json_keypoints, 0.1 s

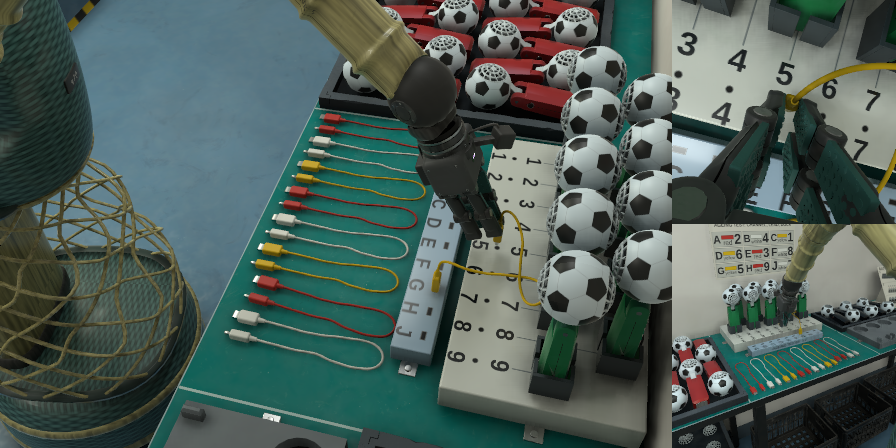R 904 -319 101, 40 -8 -91, -19 -98 0, 11. Camera 798 -1071 889, -9 68 -73, 100 8 -5
{"arm": {"points": [856.3, -309.2, 210.6, 907.3, -303.9, 101.0, 901.3, -334.2, 101.1]}}

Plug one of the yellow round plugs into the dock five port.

{"arm": {"points": [859.1, -304.4, 205.3, 909.5, -301.6, 95.7, 904.5, -326.9, 95.8]}}
